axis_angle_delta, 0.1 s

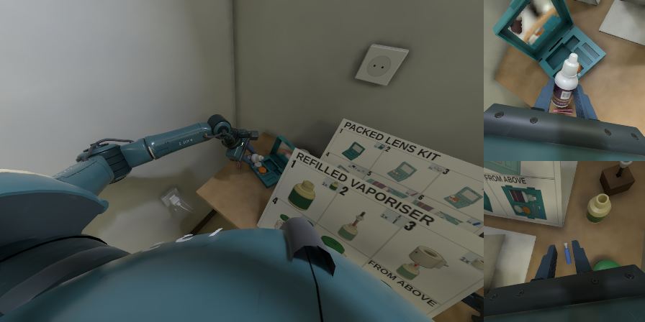R 284 -495 55, 58 2 -82, 2 -100 -1, 28. L 539 116 90, 29 -46 -84, -93 9 -37, 35. Base. Head 17 49. Camera 104 23 578, 63 19 -75, 29 -96 0

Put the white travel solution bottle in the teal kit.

right position: 0.0 0.0 0.0
left position: 0.8 -1.5 0.3; rotation: 0.83 -0.14 -0.55 9.3; gripper: 0.1
base: 0.0 0.0 0.0
head: -0.1 0.0
